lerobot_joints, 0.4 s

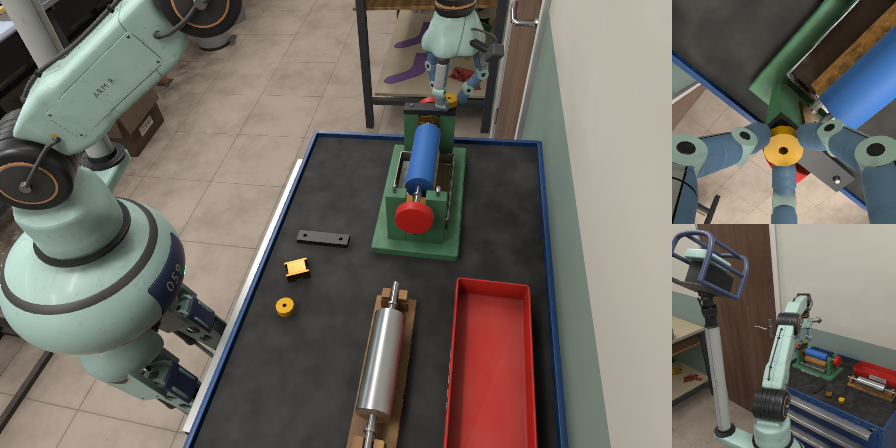R joints -16 49 44 -1 83 -167, 638 182 1108, 0 0 -100, -100 -6 0, 22, tips 0 -19 146, 16 9 146, -17 10 146. Torso joints 319. Base. Camera 542 -523 1572, -13 67 -74, 99 6 -12
{"j1.pos": -16.2, "j2.pos": 49.0, "j3.pos": 43.6, "j4.pos": -1.3, "j5.pos": 83.2, "j6.pos": -167.2, "grip.pos": 15, "thumb_x.pos": 0.0, "thumb_y.pos": -19.0, "thumb_z.pos": 146.1, "index_x.pos": 15.8, "index_y.pos": 9.5, "index_z.pos": 146.4, "middle_x.pos": -16.8, "middle_y.pos": 9.8, "middle_z.pos": 146.3, "t1.pos": 318.5, "forward.pos": 0.0, "left.pos": 0.0, "turn_left.pos": 0.0}

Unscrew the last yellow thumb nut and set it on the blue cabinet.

{"j1.pos": -16.2, "j2.pos": 49.0, "j3.pos": 43.4, "j4.pos": -1.4, "j5.pos": 83.4, "j6.pos": -154.0, "grip.pos": 14, "thumb_x.pos": 0.0, "thumb_y.pos": -20.2, "thumb_z.pos": 146.1, "index_x.pos": 16.8, "index_y.pos": 10.5, "index_z.pos": 146.4, "middle_x.pos": -17.8, "middle_y.pos": 10.9, "middle_z.pos": 146.3, "t1.pos": 318.5, "forward.pos": -0.1, "left.pos": -0.2, "turn_left.pos": 0.0}
